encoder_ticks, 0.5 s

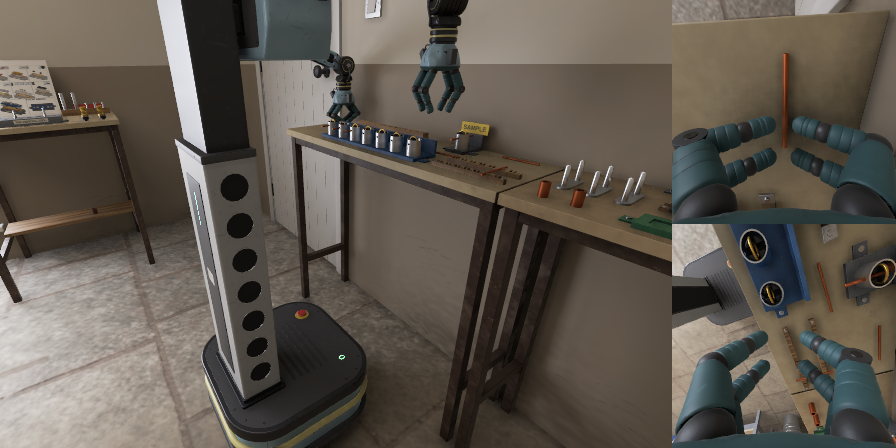R joints 116 50 -126 125 -84 68 -92, 384 -173 961, 0 1 -100, 94 -33 -1, 32, tips 19 -24 131, 19 24 131, -19 24 131, -19 -24 131. L joints 72 52 -93 60 -91 69 5, 540 418 825, 0 0 -100, 100 -7 0, 13, tips 19 15 109, 19 -15 109, -19 -15 109, -19 15 108. Torso joints 730. Base. Camera -314 -755 1063, 51 74 -43, 82 -57 -1
3373,2612,619,3467,1096,2824,999,32,19,-24,131,19,24,131,-19,24,131,-19,-24,131,2864,2634,987,2729,1009,2832,2106,13,19,15,109,19,-15,109,-19,-15,109,-19,15,108,730,0,0,2048

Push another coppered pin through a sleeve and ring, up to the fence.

3373,2612,619,3467,1096,2824,999,32,19,-24,131,19,23,131,-19,24,130,-19,-24,131,2848,2621,987,2706,1011,2816,2097,13,19,15,109,19,-15,109,-19,-15,109,-19,14,109,730,0,0,2048
